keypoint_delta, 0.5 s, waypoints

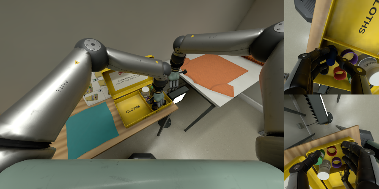R 198 515 483, -1 100 0, 25 0 -97, 58, tips 0 -39 145, 23 37 147, 0 37 147, -23 36 146. L 93 581 368, 0 100 0, -71 0 71, 23, tips 0 19 145, 23 -15 145, 0 -22 147, -23 -14 145. Base. Head 0 52. Camera 650, 0 79 61, 100 0 0

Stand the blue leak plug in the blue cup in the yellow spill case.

R500500500501500496499500504t500500500i500501500m500500500r500500500 L500500499493499508507499494t500505499i500495500m500495499r500495500 B500500500
